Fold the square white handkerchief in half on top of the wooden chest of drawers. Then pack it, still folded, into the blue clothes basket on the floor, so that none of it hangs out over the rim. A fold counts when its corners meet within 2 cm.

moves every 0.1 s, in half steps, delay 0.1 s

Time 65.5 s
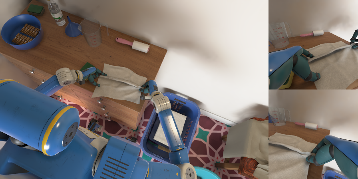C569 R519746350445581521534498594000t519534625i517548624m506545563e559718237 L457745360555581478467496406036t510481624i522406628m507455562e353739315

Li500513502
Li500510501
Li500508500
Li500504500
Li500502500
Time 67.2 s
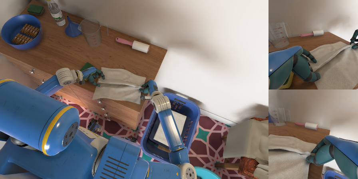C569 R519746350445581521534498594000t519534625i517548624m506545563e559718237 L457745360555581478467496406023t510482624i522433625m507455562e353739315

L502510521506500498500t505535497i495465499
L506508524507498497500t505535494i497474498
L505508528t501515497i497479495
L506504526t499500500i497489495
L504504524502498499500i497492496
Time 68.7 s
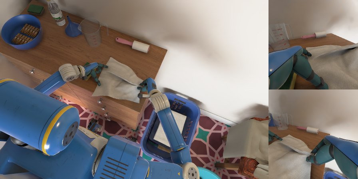C569 R515734349445581521534498594000t519533626i517548625m506545561e562715239 L459746370556581481468500405075t518513623i515390622m506457574e356739319

R487474499 Lt493494501i499503501
R491486499 Li499503501
Lt493494501i500503501
Lt493494501i500503501
Lt493494501i500503501
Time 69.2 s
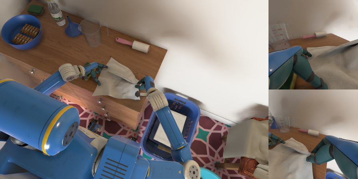C569 R512728348445581521534498594000t519534626i517549625m506545562e563714241 L459746370556581481469500405072t516512623i515394623m506457574e356739319

Lt492495501
Li499503501
R498500501
R496500502 Li500502500
Lt492495500i500502500
hold
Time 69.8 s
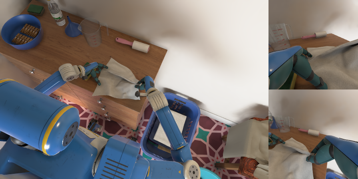C569 R512729348445581521534498594000t519534626i517549625m506545562e562714241 L460746370556581482469500405071t516512623i515395624m506457574e356739319

Li500502500
Li500503501
Lt492495500i500505501
Li500506502
Li500507502
Lt492495500i499507502
Li499507502
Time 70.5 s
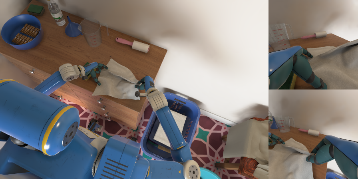C569 R512729348445581521534498594000t519534626i517549625m506545562e562714241 L459746370556581482469500405068t515511623i516399625m506457574e356739319

Lt492495500i499507502
Li499507501
hold
Lt493496500
Li499503501
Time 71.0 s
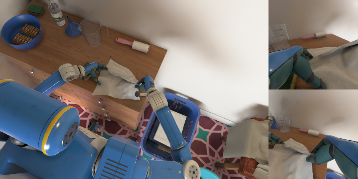C569 R512729348445581521534498594000t519534626i517549625m506545562e562714241 L459746370556581482469500405065t514510623i516404626m506457574e356739319

L498498501t494496500
L498486501
L501476502i499502500
L500472500502500499500t500501500i500493498
L499478498t505504500i500489497
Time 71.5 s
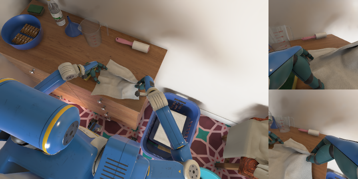C569 R512729349445581521534498594000t519534626i517549625m506545562e562714241 L460743370556581482469500405060t509507623i515407627m506457574e356739320

R499498498 Lt506505500i500489497
Li500493498
hold
Lt501501500
hold
L498496496t500485502i500516502
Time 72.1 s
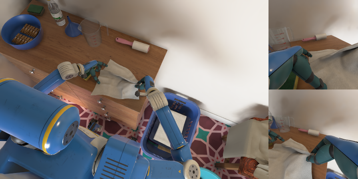C569 R512729349445581521534498594000t519534626i517549625m506545562e562714241 L460741370556581482469501405072t515512623i515394624m506457574e357739321

L498494496t500487503i500514503
L500492494t500494501i500506501
L501494491t500497500i500504500
L500496489t500499499i500502499
L500498489t500497500
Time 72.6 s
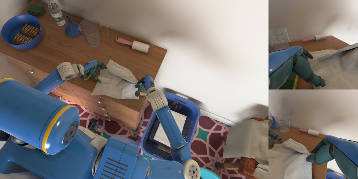C569 R512729349445581521534498594000t519534626i517549625m506545562e562714241 L460740369556581482469501405054t515501625i515407626m506457574e357739321

L501498491t500497500i500502500
L501498491i500504500
L501498491t501481500i501520500m500500498
L501498491t500499500i500503500m499500500
L500498494t500501500i500496500
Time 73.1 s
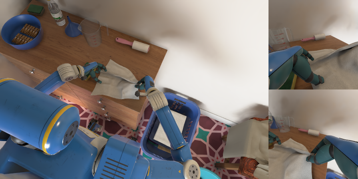C569 R512729349445581521534498594000t519534626i517549625m506545562e562714241 L460740367556581482469501405037t515491625i515420626m506457573e357739320

L498498496t500507499m500500501
hold
hold
Li500499500
L498498501500502500500t500507500i500493500
L496498506500508500500
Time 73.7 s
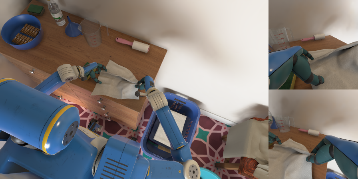C569 R512729349445581521534498594000t519534626i517549625m506545562e562714241 L460740366556581482469501405047t516496624i515411626m506457574e357739320

L494500511502510499500
L492502512
L495508509500502500500
L497514503
L499518498
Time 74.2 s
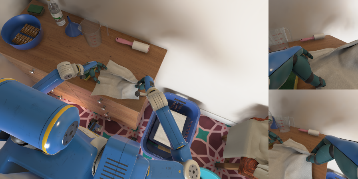C569 R512729349445581521534498594000t519534626i517549625m506545562e562714241 L459742369555581480464501407057t515502624i515405626m506457574e355738321

L499520498
L499516498
L497512499
L497510499
Lt498499500
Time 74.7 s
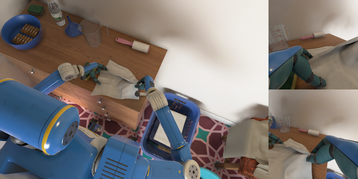C569 R512729349445581521534498594000t519534626i517549625m506545562e562714241 L459746369555581479464501407057t517503624i515405626m506457574e354738320

hold
Lt496499500
Lt495499500
Lt496493500i499504500
L500506496t497494500
L499506492t497493500i499505500
L499506492t498492500i500505500
L499504492t498492500i500505500
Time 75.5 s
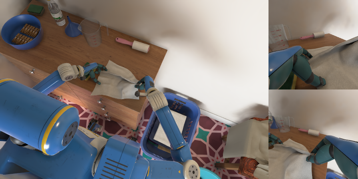C569 R512729348445581521534498594000t519534626i517549625m506545562e562714241 L459746368555581479464501407054t517500624i515406625m506457574e354738319

L499504492t498492500i500506500
L497504493t497492500i499506500
L497504493i500506500
L497504493t498493500i500506500
L497504493t498493500i500506500
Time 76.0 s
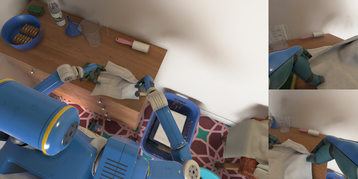C569 R512729348445581521534498594000t519534626i517549625m506545562e562714241 L458745367555581479464501407045t517494624i516413625m506457574e353738318

L497504493i500506500
L497504493t498494500i499506500
L497504493
L497504493t498495500i499505500
L497504493i500505500
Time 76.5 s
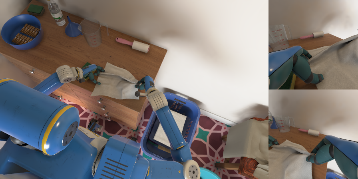C569 R512729348445581521534498594000t519534626i517549625m506545562e562714241 L458745365555581480464501407036t517489624i515418625m506457574e353738317

L497506493t498495500i500505500
L496506491t498501501i500505500
L496506491i500505500
L496506491
L496506491i500505500
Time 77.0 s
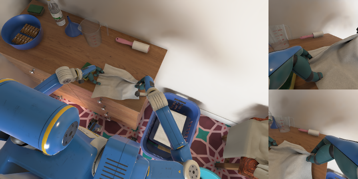C569 R512729349445581521534498594000t519534626i517549625m506545562e562714241 L457745364555581480464501407029t518484624i516424625m506457574e352738315

L496508491
L495508489t497504500i499505500
L495508489i499505500
L495508489i499505500
L495508489i500506500
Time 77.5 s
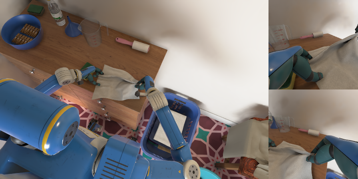C569 R512729349445581521534498594000t519534626i517549625m506545562e562714241 L456745363556581480464502407030t518485625i515425626m506457574e351738314

L495510489i500507500
L495510489i500508499
Li500509499
L496510491
Li499507499
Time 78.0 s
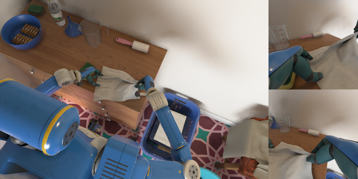C569 R512729348445581521534498594000t519534626i517549625m506545562e562714241 L456745361556581481464502407026t518485624i516431626m506457574e350738313

L497508493i499506500
L498506494
Li500507500
L498506496i501510499
Li501511499
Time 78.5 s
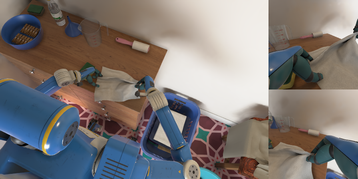C569 R512729349445581521534498594000t519534626i517549625m506545562e562714241 L456745361556581481464502407027t517487625i515433627m506457574e350738312

Li501510499
Li500507500
Li500507499
Li501508499
Li501508498
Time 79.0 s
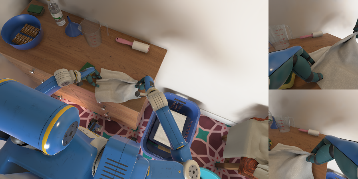C569 R512729349445581521534498594000t519534626i517549625m506545562e562714241 L456745361555581480464501407020t517487624i516446626m506457574e350738313

hold
Lt497497500i500501500
Lt499480497i503513494m500500499
Lt501464491i506528484m500500497
Lt502453483i508536474
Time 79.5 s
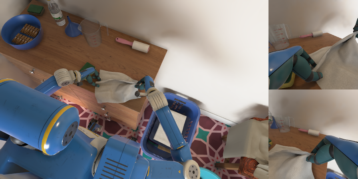C569 R512729348445581521534498594000t519534626i517549625m506545562e562714241 L456746360555581479464500407006t518479624i518459622m506457574e350738313

Lt502461483m500500497
Lt502461483m500500497
Lt502461483m500500497
Lt502460483m500500497
Lm500500497
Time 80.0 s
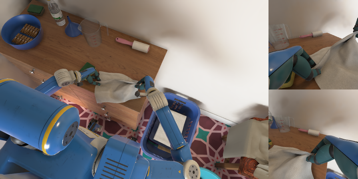C569 R512729348445581521534498594000t519534626i517549625m506545562e562714241 L456746360555581479464501407000t518473623i519460622m506457569e350738313

Lt503459482m500500497
Lm500500497
Lm500500497
Lt503459481m500499498
Lm500499498
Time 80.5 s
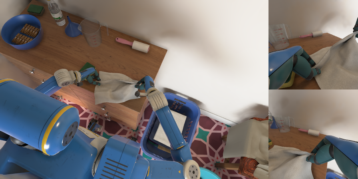C569 R512729348445581521534498594000t519534626i517549625m506545562e562714241 L456746360555581479464501407000t518472624i518459622m506456564e350738313

hold
Lm500499499
hold
hold
hold
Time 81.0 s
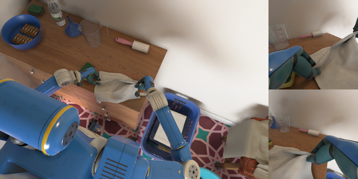C569 R512729348445581521534498594000t519534626i517549625m506545562e562714241 L456746360555581479464501407000t518472624i519459622m506455562e350738313

hold
hold
hold
hold
hold
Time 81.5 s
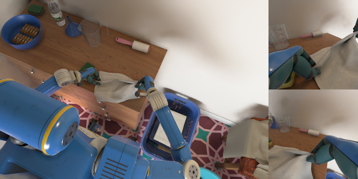C569 R512729348445581521534498594000t519534626i517549625m506545562e562714241 L456745360555581480464501407000t517472624i519460622m506455562e350738313

hold
hold
hold
hold
hold
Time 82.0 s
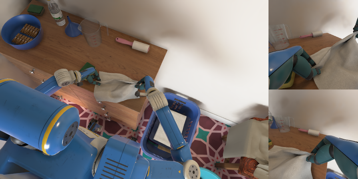C569 R512729348445581521534498594000t519534626i517549625m506545562e562714241 L456745360555581479464501407000t517472624i519460622m506455562e350738313

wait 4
R501498493 L508494503498502501500
R503498486 L516488506494502502500
R503498486 L519486509491502504500
R504496488 L514490507489500505500t503464485i506525482
R502496490 L509494507488500507500t502471490i504519488m500499499
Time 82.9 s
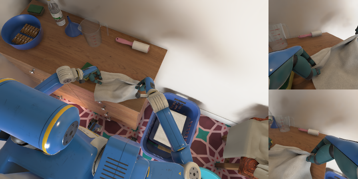C569 R513729347445581521534498594000t519534626i517549625m506545562e563713239 L459744362553581475463496407000t516472624i519460621m506455562e354739317

R501496491 L509496505485500506500t501479494i502512493
R501498493 L509498505485500506500t502478493i503513492m500500499
R501498493 L509500507487500505500t502480494i502512493m500501500
R501498493 L509500507487500505500m500501501
R501498491 L510500509487500505500
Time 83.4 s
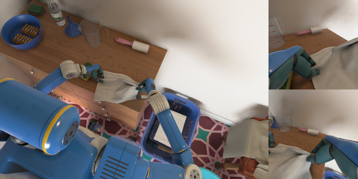C569 R513729345445581521534498594000t519534626i517549625m506545562e563712237 L461744363549580466463483408000t515472624i519459622m506455562e359738325

R501498493 L508498508488500507500
R501498493 L508498508490500506500
hold
hold
hold
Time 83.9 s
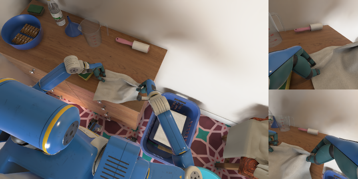C569 R514729344445581521534498594000t519534626i517549625m506545562e563712235 L463744365546579459464474410000t515472624i519459622m506455562e364737330

hold
hold
hold
R499496498
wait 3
Lt502480494
Lt502485496i501505497m500500502
Lt501500499i498484504m500501506
Lt500514500i496469504m500503509
Lt500519501i496466503m500502508
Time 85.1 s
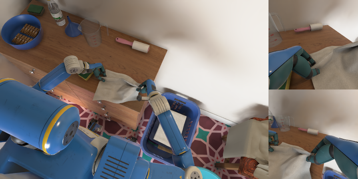C569 R514729344445581521534498594000t519534626i517549625m506545562e563711235 L463744365546579459464474410001t515470623i519452624m506456566e363737330

Li497470500m500500506
hold
R497498499 Li499484500m500499502
Li499487500
L498504501498500501500i498487500
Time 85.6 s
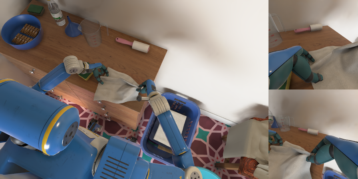C569 R514729343445581521534498594000t519534626i517549625m506545562e563711235 L463743364546579459464475410035t515489625i516422625m506456574e363737331

Lt500499500i498487500
hold
Li498487499
L497500503502500499500
L494494502507500497500
L494484500513500495500
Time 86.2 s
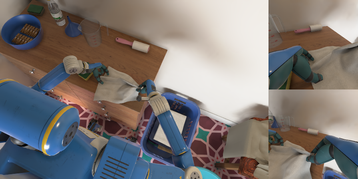C569 R514729343445581521534498594000t519534626i517549625m506545562e563712235 L463743365547579460464476410039t515488625i515413625m506456574e363737330

L491476499517500493500i499497500
L491470499518500492500i500506501
L492472501518500492500i501509501
L495472504520500492500i501509501
L497474508521502493500
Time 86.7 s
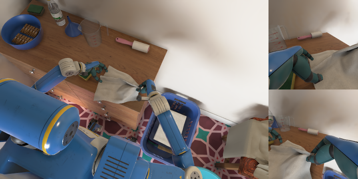C569 R514729343445581521534498594000t519534626i517549625m506545562e563712235 L461738366551581472463492408038t515488625i514414625m506456574e360737328

L499476507524508496500
L499480509529516501500
L501482508532520504500
L502482510535522505500
L499482509535522505500
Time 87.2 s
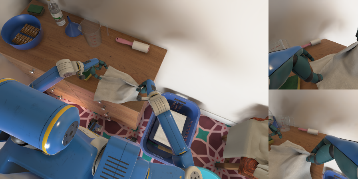C569 R514729343445581521534498594000t519534626i517549625m506545562e563711235 L462733368549586486453513413036t515488625i515418626m506456574e356735329

L500482511533522506500
L499482509533522506500
L499484509534522508500
L497486503532524508500
L497488499530526509500
